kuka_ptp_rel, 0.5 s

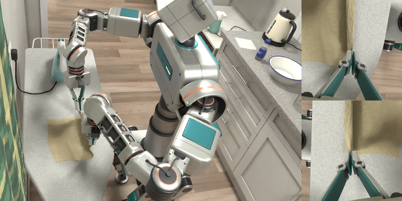R joints 90 17 -84 97 -118 103 -61, 488 12 946, -7 20 -98, 95 31 -1, 2. L joints 86 53 -78 121 -118 105 -61, 454 212 946, -3 -21 -98, -100 9 1, 2. Torso joints 267. Camera 627 1007 1952, -32 -67 -67, -95 26 19

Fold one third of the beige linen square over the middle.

R: PTP_REL {A1 -2.79, A2 -1.58, A3 -1.10, A4 -5.30, A5 -2.21, A6 -2.98, A7 3.35}
R: GRIP(3.7)
L: PTP_REL {A1 -3.89, A2 -0.70, A3 -0.33, A4 -2.82, A5 -4.37, A6 -3.54, A7 9.59}
L: GRIP(1.3)
